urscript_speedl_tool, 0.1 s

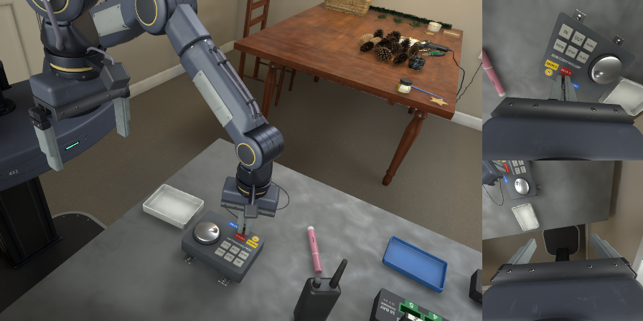R -193 326 429, 0 100 0, -56 0 -83, 110. L 77 569 497, 1 100 1, -99 1 17, 5. Camera 617, 7 61 79, 99 -12 0

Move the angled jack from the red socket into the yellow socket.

speedl(in_tool([0.000, 0.000, 0.000, 0.00, 0.00, 0.00]), a=5) # right
rq_move(0) # right
speedl(in_tool([0.000, 0.000, -0.020, 0.00, 0.00, 0.00]), a=5) # left
rq_move(255) # left
